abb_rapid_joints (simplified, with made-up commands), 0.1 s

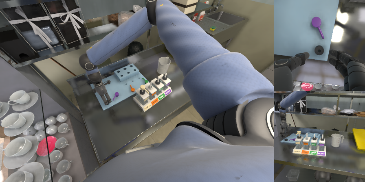R joints 96 16 -118 108 -63 -3 -14, 648 22 88, 0 0 -100, -97 -25 0, 63, tips 0 -43 176, 15 42 178, -15 42 178. Torso joints 849. Head -24 53. Camera 126 -33 805, 54 -24 -80, -40 -92 0
MoveAbsJ [95.8,15.8,-117.9,108.1,-63.4,-2.8,-14.0], v10, fine, tool0;
g_MoveTo 63.1;
Set_thumb [0.0,-43.4,176.4];
Set_index [15.2,42.1,178.0];
Set_middle [-15.2,42.4,178.1];
Set_torso [848.7];
Set_head [-23.5,53.2];

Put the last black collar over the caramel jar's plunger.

MoveAbsJ [94.4,15.7,-118.5,107.4,-62.6,-4.4,-14.6], v150, fine, tool0;
g_MoveTo 63.6;
Set_thumb [0.0,-43.5,176.1];
Set_index [15.2,42.0,178.1];
Set_middle [-15.2,42.8,178.0];
